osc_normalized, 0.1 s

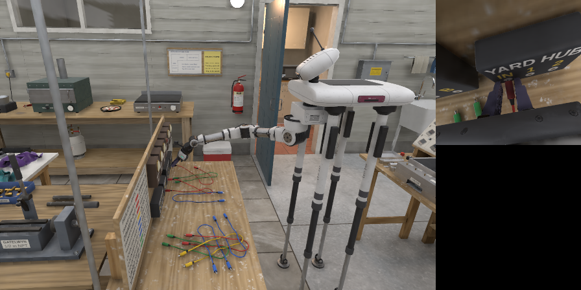R 954 -301 68, 65 -2 -76, -5 -100 -2, 22. Base. Camera 806 1383 889, -9 -92 -37, -100 9 1

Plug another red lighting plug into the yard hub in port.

[-0.017, 0.001, 0.002, 0.000, 0.000, 0.000, 0.59, 0.000, 0.000, 0.000]
